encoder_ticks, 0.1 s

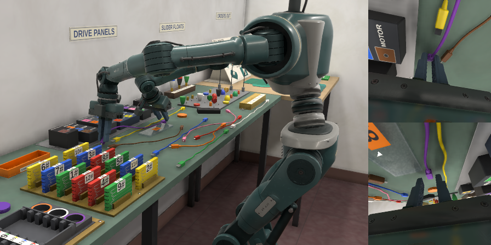R joints 75 -23 -113 23 76 -102 -38, 516 -33 829, -5 -64 -77, 100 -7 -1, 25. L joints 82 39 -102 69 81 -77 -60, 556 319 831, 0 18 -98, -100 5 1, 11. Torso joints 391. Base. Camera -245 1430 1282, 40 -88 -28, -90 -42 4
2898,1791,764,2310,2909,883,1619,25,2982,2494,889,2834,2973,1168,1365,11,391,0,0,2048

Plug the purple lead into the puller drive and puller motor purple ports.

2848,1782,950,2265,2698,862,1591,21,2983,2494,889,2834,2973,1167,1366,0,391,0,0,2048
